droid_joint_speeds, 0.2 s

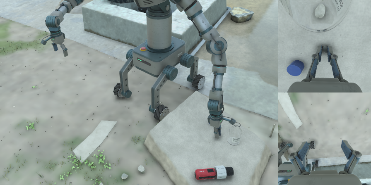R joints 60 57 -42 102 62 -89 31, 528 -368 456, 0 0 -100, 0 -100 0, 96. L joints 15 45 -27 46 52 -30 90, 204 607 115, -4 19 -98, 98 18 -1, 16. Torso joints 40. Base. Camera 1340 1121 1421, -55 -55 -63, -68 73 -5

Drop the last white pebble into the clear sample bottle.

[0.00, 0.00, 0.00, 0.00, 0.00, 0.00, 0.00, 0.00, 0.00, 0.00, 0.00, 0.00, 0.00, 0.00, 0.00, 1.00, 0.000, 0.000, 0.000, 0.00]
